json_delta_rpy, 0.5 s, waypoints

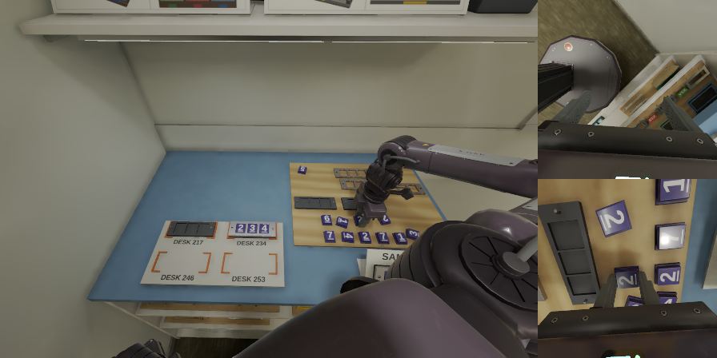R 277 -532 26, 0 0 -100, -81 59 0, 33. L 240 121 30, 7 10 -99, 99 7 7, 110. Base. Head -34 46. Camera 118 -48 641, 57 -39 -72, -57 -82 0

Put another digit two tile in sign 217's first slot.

{"right": {"position": {"x": 0.6, "y": 1.4, "z": 16.4}, "rotation": {"roll": 0.1, "pitch": 0.1, "yaw": 0.0}, "grip": 0.20}, "left": {"position": {"x": 0.1, "y": 0.1, "z": 0.0}}}
